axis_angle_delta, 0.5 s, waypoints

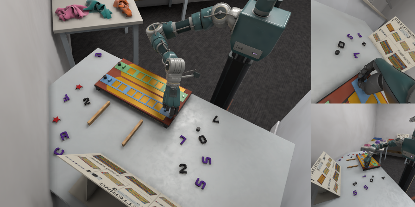R 509 -157 22, 1 -1 -100, 87 49 1, 6, tips 16 35 124, 24 54 125, 5 58 124, -11 43 56, -22 42 51. Base. Camera 1106 47 886, -54 -27 -79, -52 85 6

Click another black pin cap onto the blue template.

position: 0.0 -0.1 0.3; rotation: -0.43 0.90 0.04 0.3; gripper: 0.0; thumb: 0.0 -0.1 0.0; index: 0.0 -0.1 0.0; middle: 0.0 -0.1 0.0; ring: 0.0 -0.1 0.0; little: 0.1 -0.1 0.0
base: 0.0 0.0 0.0
